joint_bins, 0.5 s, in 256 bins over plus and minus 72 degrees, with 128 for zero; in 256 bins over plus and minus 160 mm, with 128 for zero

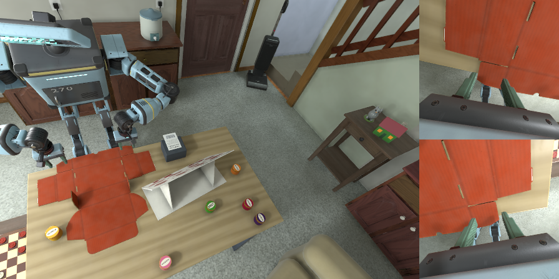R joints 92 43 -79 118 72 -90 74, 423 -160 47, 0 5 -100, -1 -100 -5, 55. L joints 94 44 -80 117 73 -89 70, 430 174 48, 0 -5 -100, -1 -100 5, 55. Torso joints 404. Base. Camera 1197 115 1075, -49 40 -78, 44 88 17

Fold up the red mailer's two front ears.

121 126 124 122 120 134 125 127 121 127 125 124 120 134 126 127 128 128 128 128
